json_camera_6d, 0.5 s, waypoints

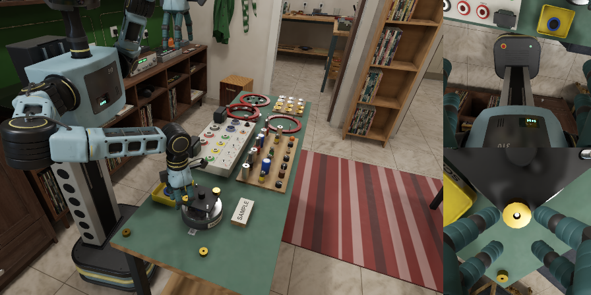R -126 160 788, -3 83 55, 47 50 -73, 29, tips 19 -23 131, 19 23 131, -19 22 131, -19 -22 130. L -134 -337 800, -3 83 56, -19 55 -82, 112, tips 19 66 131, 19 -66 131, -19 -66 131, -19 66 131. Base. Camera 680, 3 -83 -56
{"right": {"position": [-0.126, 0.160, 0.788], "rotation": [0.881, -0.241, 0.407, 0.472, 0.499, -0.727], "gripper": 0.029, "thumb": [0.019, -0.023, 0.131], "index": [0.019, 0.023, 0.131], "middle": [-0.019, 0.022, 0.131], "ring": [-0.019, -0.022, 0.130]}, "left": {"position": [-0.134, -0.337, 0.800], "rotation": [0.981, 0.130, -0.144, -0.192, 0.545, -0.816], "gripper": 0.112, "thumb": [0.019, 0.066, 0.131], "index": [0.019, -0.066, 0.131], "middle": [-0.019, -0.066, 0.131], "ring": [-0.019, 0.066, 0.131]}, "base": [0.000, 0.000, 0.000]}

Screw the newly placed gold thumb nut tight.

{"right": {"position": [-0.105, 0.165, 0.780], "rotation": [-0.201, -0.552, 0.809, 0.979, -0.091, 0.182], "gripper": 0.018, "thumb": [0.019, -0.018, 0.131], "index": [0.019, 0.018, 0.131], "middle": [-0.019, 0.018, 0.131], "ring": [-0.019, -0.018, 0.131]}, "left": {"position": [-0.135, -0.337, 0.800], "rotation": [0.981, 0.129, -0.144, -0.192, 0.544, -0.817], "gripper": 0.112, "thumb": [0.019, 0.066, 0.131], "index": [0.019, -0.066, 0.131], "middle": [-0.019, -0.066, 0.131], "ring": [-0.019, 0.066, 0.131]}, "base": [0.000, 0.000, 0.000]}
